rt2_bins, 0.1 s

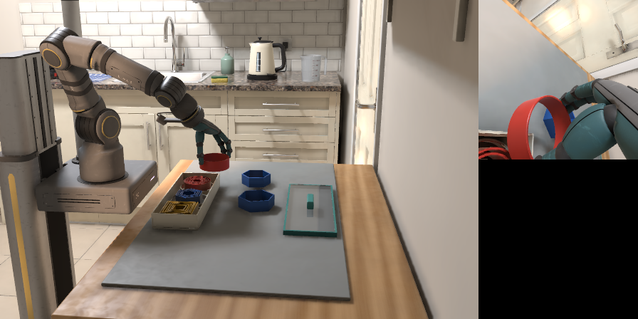R 417 -105 90, 19 -15 -97, 62 78 0, 75, tips 13 -4 105, 18 83 105, 3 84 106. Base. Camera 659 -1447 487, -12 95 -28, 99 12 -1

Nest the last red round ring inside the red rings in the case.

0 123 121 125 128 128 124 65 128 128 128 128 128 128 128 128 128 128 128 128
